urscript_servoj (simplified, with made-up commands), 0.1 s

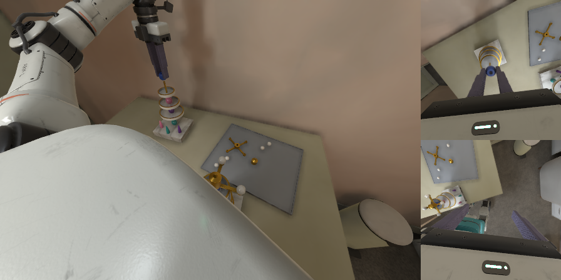R joints 157 38 -115 101 -37 102 -123, 325 -181 474, 0 0 -100, 0 -100 0, 128. L joints 121 77 -100 68 89 -111 0, 400 604 309, 0 -1 -100, 17 -99 1, 30. Torso joints 356. Base. Head 45 49. Camera 126 55 562, 47 46 -75, 70 -71 0
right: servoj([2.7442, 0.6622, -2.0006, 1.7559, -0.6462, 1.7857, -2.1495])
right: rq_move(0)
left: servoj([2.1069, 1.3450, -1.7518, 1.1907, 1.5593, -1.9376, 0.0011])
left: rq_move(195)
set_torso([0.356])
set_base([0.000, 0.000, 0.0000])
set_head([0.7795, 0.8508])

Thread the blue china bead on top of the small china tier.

left: servoj([2.1046, 1.3404, -1.7515, 1.1820, 1.5499, -1.9332, -0.0080])
left: rq_move(207)
set_base([0.000, 0.000, -0.0004])
